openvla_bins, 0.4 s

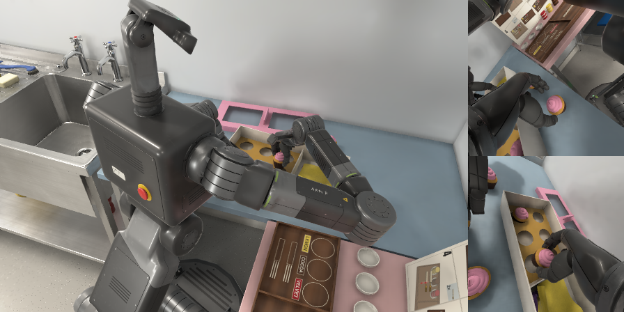R 157 7 1161, -1 75 66, -34 -63 70, 42, tips 14 18 124, 23 74 125, 6 75 126, -10 42 59, -22 41 53. L -24 70 1109, -1 75 66, -78 -43 46, 61, tips 15 -9 125, 24 -85 126, 6 -85 125, -10 -40 66, -22 -39 60. Base. Camera 857, 1 -75 -66

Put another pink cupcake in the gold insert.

128 148 146 128 128 128 70 128 128 128 128 128 128 128 128 128 128 128 128 128 128 128 128 144 142 128 128 128 164 128 128 128 128 128 128 128 128 128 128 128 128 128 128 128 128 128 128
